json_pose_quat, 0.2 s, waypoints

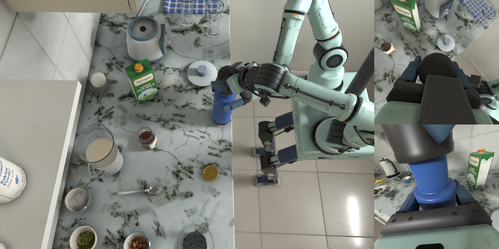R 386 79 179, 90 42 -9, 42 -91 0, 76. L 377 64 283, 41 -49 -76, -77 -64 0, 76. Camera 459 589 1092, 4 -41 -91, -100 -4 -2
{"right": {"position": [0.386, 0.079, 0.179], "rotation": [0.146, -0.721, -0.161, -0.658], "gripper": 0.076}, "left": {"position": [0.377, 0.064, 0.283], "rotation": [0.145, 0.852, -0.397, 0.311], "gripper": 0.076}}

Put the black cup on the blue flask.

{"right": {"position": [0.385, 0.079, 0.181], "gripper": 0.066}, "left": {"position": [0.377, 0.064, 0.271], "gripper": 0.066}}
